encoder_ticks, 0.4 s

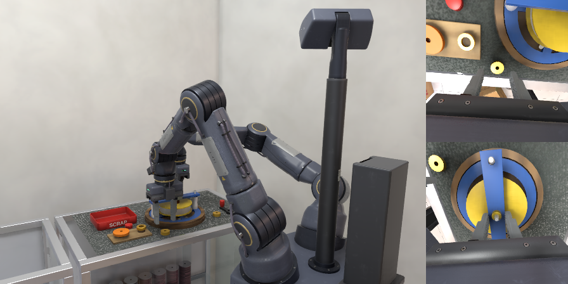R joints -12 68 57 60 -63 93 -15, 517 92 86, 0 0 -100, 97 -23 0, 29. L joints -9 20 -6 107 -22 56 4, 427 220 57, 0 0 -100, -23 -97 0, 48. Torso joints 573. Base. Camera -463 923 516, 68 -71 -18, -72 -70 1
1909,2822,2699,2729,1327,3110,1878,29,1946,2276,1985,3267,1796,2685,2089,48,573,0,0,2048

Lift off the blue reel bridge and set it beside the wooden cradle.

1922,2768,2711,2720,1354,3155,2028,0,1924,2297,1994,3229,1803,2711,2109,52,574,0,0,2048
